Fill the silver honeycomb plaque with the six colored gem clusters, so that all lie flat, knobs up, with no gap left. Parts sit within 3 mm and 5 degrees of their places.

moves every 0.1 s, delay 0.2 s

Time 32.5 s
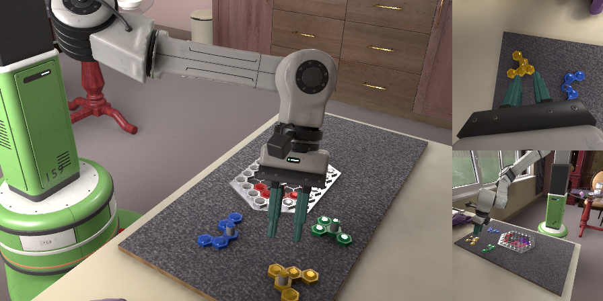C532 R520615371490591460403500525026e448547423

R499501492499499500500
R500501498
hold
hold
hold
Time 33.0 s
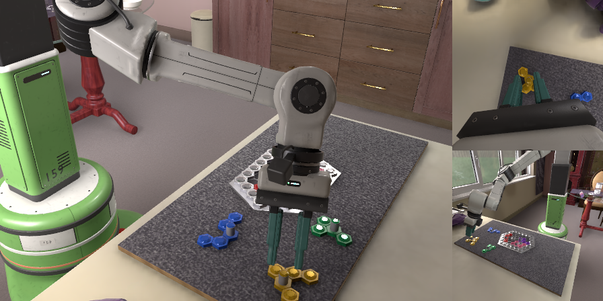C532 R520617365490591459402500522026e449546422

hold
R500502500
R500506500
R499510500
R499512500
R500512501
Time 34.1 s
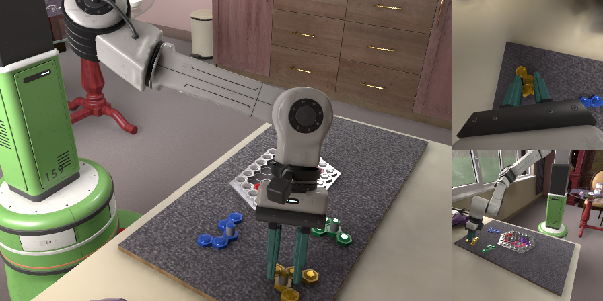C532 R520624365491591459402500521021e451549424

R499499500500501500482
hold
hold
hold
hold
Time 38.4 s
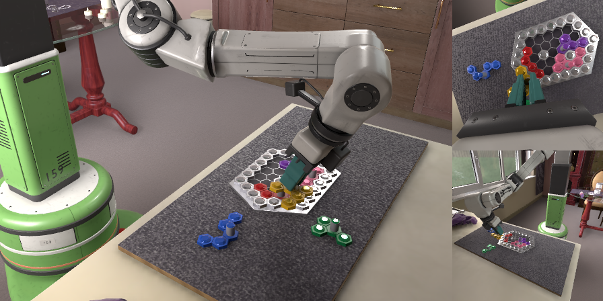C532 R528614412471591531572500569013e469556435

R503499514500519500500e484499494
R503499514501519500500e483499494
R503500514501518499500e483499494
R504501514500518500500e482498495
R504501514500519500500e482499495
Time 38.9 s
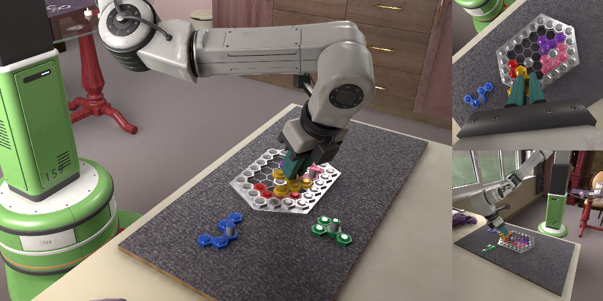C532 R530614420483591539592500540013e460556431

R503503514501519500500e483505501
R502503512501518500500
R503504510500517500500
R502503508500515500500
R501502505500510500500
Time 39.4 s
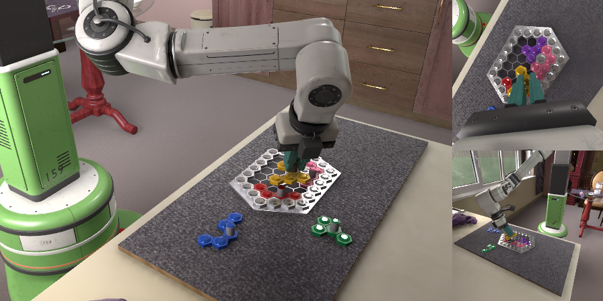C532 R531615427498590543600500506013e452559433

R501501502500505500500
hold
R500500500500501500500
hold
hold
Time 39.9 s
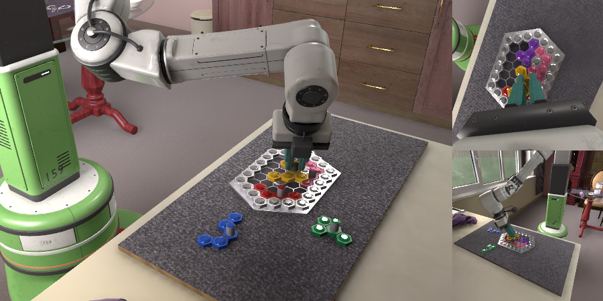C532 R532616429503590543600500493013e450562435

hold
R500501500
R500503500
R500505500
R499505499
R499505500
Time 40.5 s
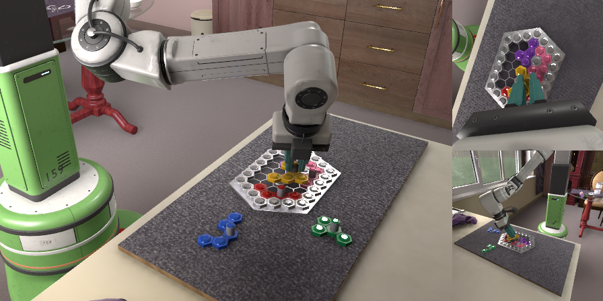C532 R532618429503590543600500493013e450562436

R500505500
R500505500
R500505500
R500505500
R500505500
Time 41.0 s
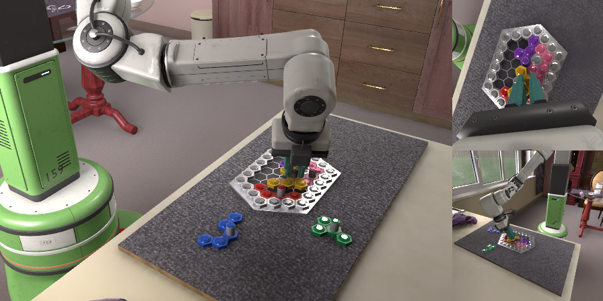C532 R532621429503590543600500493013e451563436

R500505500
R500505500
R500503500
hold
hold
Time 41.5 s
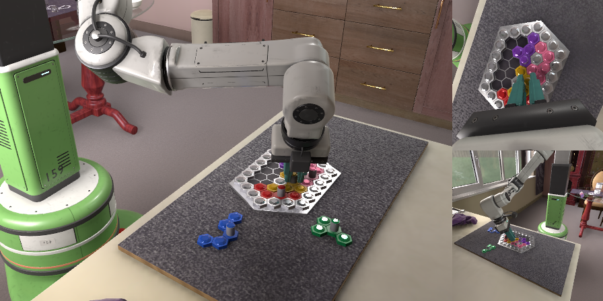C532 R532623429503590543600500493013e451564437

R500500500500500500513
hold
hold
hold
hold
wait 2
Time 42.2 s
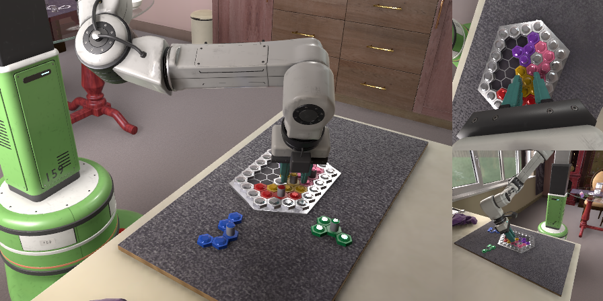C532 R532623428503590543600500493026e451564437

hold
R499497500
R500492500499500500500
R500485499497500500500e496495494
R501481496495499500500
R504483488490498500500
R508487481485497501500
R509493476483496501500
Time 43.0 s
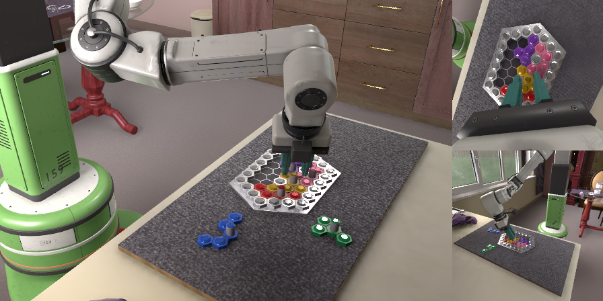C532 R532617427503593537600499494026e450561434

R510498473482495500500
R511501471482495500500
R511501470482496500500
R511501470482496499500e507491493
R510502471481496499500e506492494
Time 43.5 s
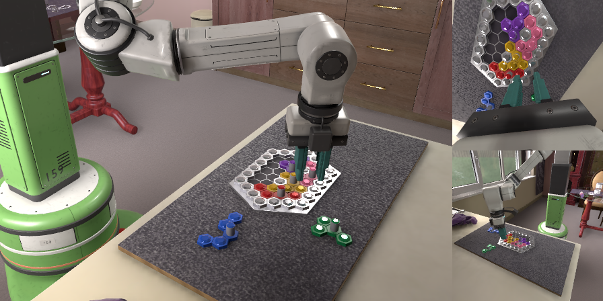C532 R538615413500600505600500502026e455556430

R510503472481496499500
R510503474482495499500
R508503478483496498500
R506502484485497498500
R503502491490498499500
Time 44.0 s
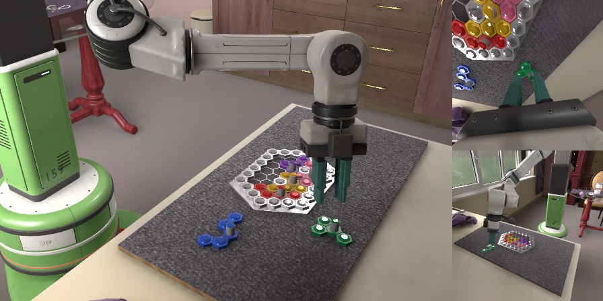C532 R544616396503595469599500511026e458553429

R502501495495498499500
hold
R499500500499500500500
hold
hold
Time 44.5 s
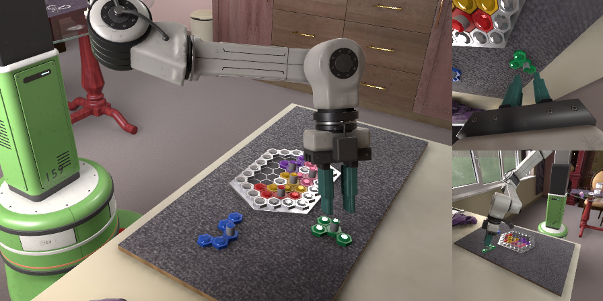C532 R545617394506591460599500513026e458554430

hold
R500503500
R500506500
R500510500
R500512500e502501501
R500512500
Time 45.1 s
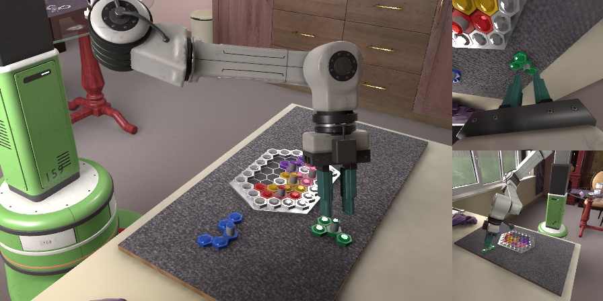C532 R545619394505591459599500513026e458555431

R500509500500500500492
R500507501
R500504500
hold
hold
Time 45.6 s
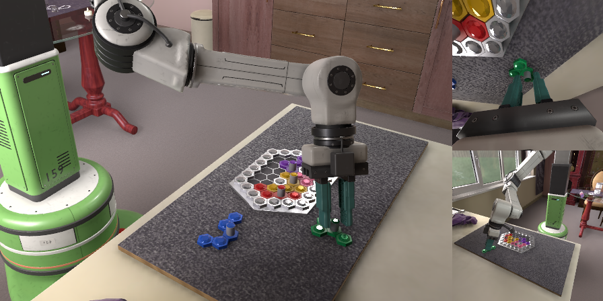C532 R545624394505591459599500513024e459556431

R500500500500500500482
hold
hold
hold
hold
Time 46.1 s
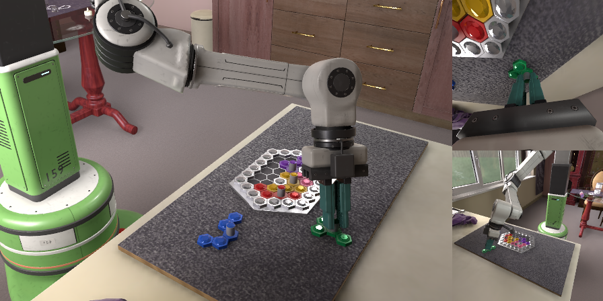C532 R545624394505591459599500513013e459556431

hold
R500496500
R500492501
R499485501500498500500
R498480502500495500500
R496481505500489500500e483493491
R493487509500484500500e478494492
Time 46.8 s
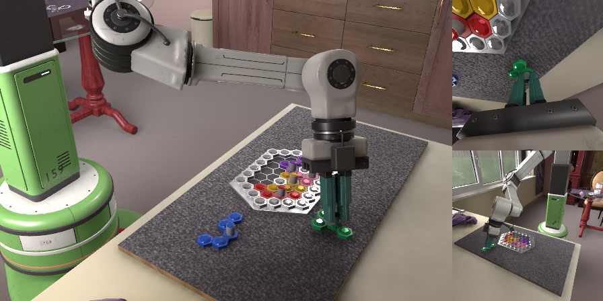C532 R545619394507591460599500517013e457555430

R492493512500482500500e475497494
R491497514500481500500e476498496
R490499514500481500500e476498497
R490499514501482500500e477497497
R491500515501482500500e478495496
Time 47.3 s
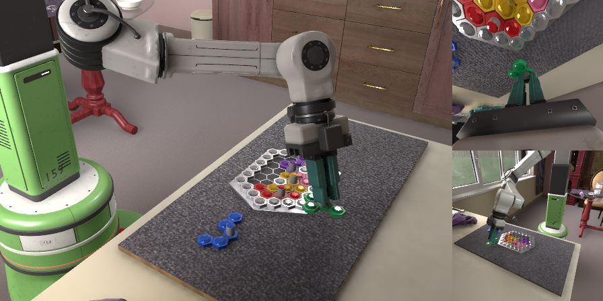C532 R540615400520591464588500548013e444553427

R491500515500481500500
R491500514500481500500
R490500514500481500500
R490500514500481500500
R490500514500481500500e484487493
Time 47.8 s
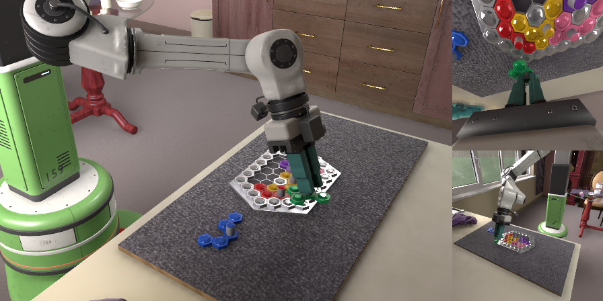C532 R535615408531591473565500576013e432550425

R491500514500482500500e486485492
R491499514500482500500
R491499514501481500500
R491500514501481500500
R491500514500481500500
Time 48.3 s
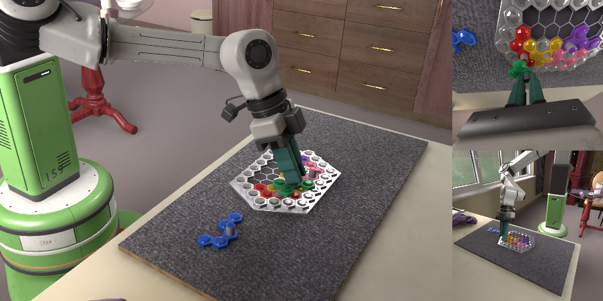C532 R530615416539591486535500594013e424542421

R490500514500481500500
R491499514500481500500
R491499514500481500500
R491499515500481500500
R491500514500482500500e503476490
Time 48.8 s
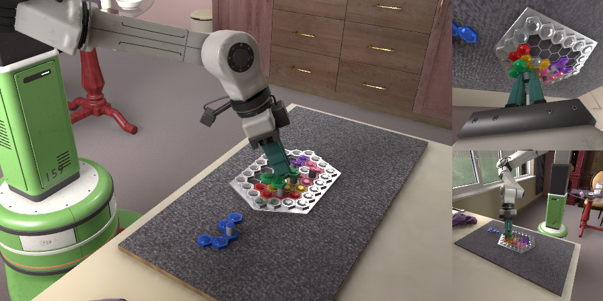C532 R525615424541591500499500600013e420533418

R491501514500482500500e506476490
R491501514500481500500e507477491
R491501514500481501500e509478491
R492502513500481501500e513477491
R494502510500483500500e514479492
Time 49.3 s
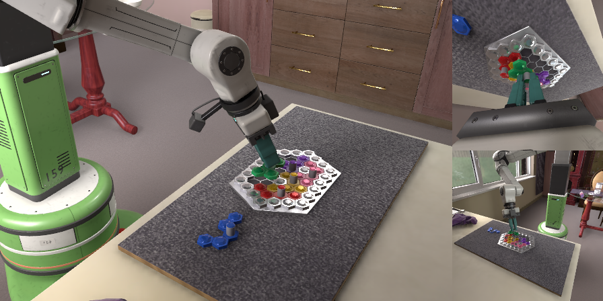C532 R520616432539591514465501594013e423521413

R495501507500485500500e510486495
R497501504501490500500e505495498
R499500502501494500500e501501500
hold
hold
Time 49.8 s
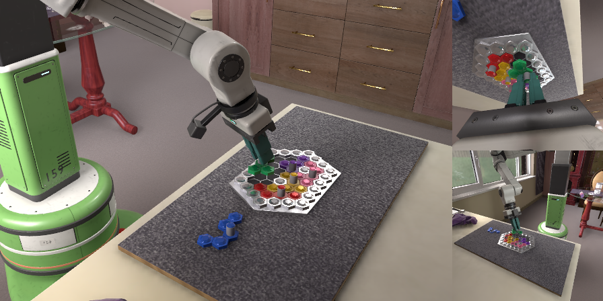C532 R518617435534591523444500583013e427515410

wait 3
R499501500
R499503500
R500505500500501500500
R500505500
R499505500
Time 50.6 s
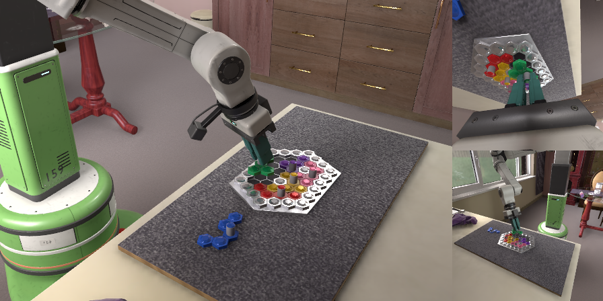C532 R518617435534591523444500583013e427517411

R500505500
R500505500
R500505500
R500505500
R500505500
